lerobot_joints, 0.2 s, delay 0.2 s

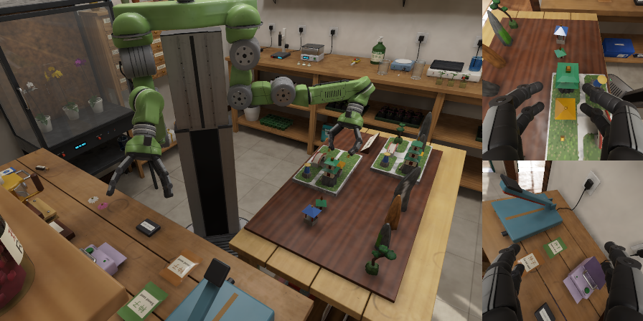R joints -11 -9 56 95 122 123 -150, 587 -162 300, 69 -13 -71, 20 -91 36, 126, tips 18 -74 147, 18 74 147, -18 74 147, -18 -74 147. L joints 79 -10 90 17 103 -155 45, 284 535 164, 47 -43 -77, -68 -74 -1, 60, tips 18 38 146, 18 -39 146, -18 -38 146, -18 38 146. Torso joints 787. Base. Camera 1240 48 793, -83 8 -55, 13 99 -5
{"right_j1.pos": -11.3, "right_j2.pos": -8.7, "right_j3.pos": 56.2, "right_j4.pos": 94.7, "right_j5.pos": 122.0, "right_j6.pos": 123.0, "right_j7.pos": -149.7, "right_grip.pos": 100, "right_thumb_x.pos": 18.4, "right_thumb_y.pos": -73.9, "right_thumb_z.pos": 146.7, "right_index_x.pos": 18.4, "right_index_y.pos": 73.7, "right_index_z.pos": 146.7, "right_middle_x.pos": -18.4, "right_middle_y.pos": 73.7, "right_middle_z.pos": 146.7, "right_ring_x.pos": -18.4, "right_ring_y.pos": -73.7, "right_ring_z.pos": 146.7, "left_j1.pos": 79.1, "left_j2.pos": -9.7, "left_j3.pos": 90.1, "left_j4.pos": 17.2, "left_j5.pos": 102.6, "left_j6.pos": -154.6, "left_j7.pos": 44.8, "left_grip.pos": 48, "left_thumb_x.pos": 18.1, "left_thumb_y.pos": 37.6, "left_thumb_z.pos": 146.1, "left_index_x.pos": 18.4, "left_index_y.pos": -38.5, "left_index_z.pos": 146.3, "left_middle_x.pos": -18.4, "left_middle_y.pos": -38.2, "left_middle_z.pos": 146.5, "left_ring_x.pos": -18.4, "left_ring_y.pos": 37.7, "left_ring_z.pos": 146.0, "t1.pos": 786.9, "forward.pos": 0.0, "left.pos": 0.0, "turn_left.pos": 0.0}

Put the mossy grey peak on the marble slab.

{"right_j1.pos": -11.3, "right_j2.pos": -9.4, "right_j3.pos": 58.1, "right_j4.pos": 93.4, "right_j5.pos": 122.2, "right_j6.pos": 122.8, "right_j7.pos": -149.5, "right_grip.pos": 100, "right_thumb_x.pos": 18.4, "right_thumb_y.pos": -73.8, "right_thumb_z.pos": 146.7, "right_index_x.pos": 18.4, "right_index_y.pos": 73.6, "right_index_z.pos": 146.7, "right_middle_x.pos": -18.4, "right_middle_y.pos": 73.6, "right_middle_z.pos": 146.7, "right_ring_x.pos": -18.4, "right_ring_y.pos": -73.6, "right_ring_z.pos": 146.7, "left_j1.pos": 68.4, "left_j2.pos": -6.1, "left_j3.pos": 84.3, "left_j4.pos": 25.2, "left_j5.pos": 93.5, "left_j6.pos": -138.8, "left_j7.pos": 51.4, "left_grip.pos": 48, "left_thumb_x.pos": 18.1, "left_thumb_y.pos": 37.8, "left_thumb_z.pos": 146.0, "left_index_x.pos": 18.4, "left_index_y.pos": -38.4, "left_index_z.pos": 146.4, "left_middle_x.pos": -18.4, "left_middle_y.pos": -37.9, "left_middle_z.pos": 146.4, "left_ring_x.pos": -18.4, "left_ring_y.pos": 38.0, "left_ring_z.pos": 146.0, "t1.pos": 784.4, "forward.pos": 0.1, "left.pos": 0.1, "turn_left.pos": 0.0}
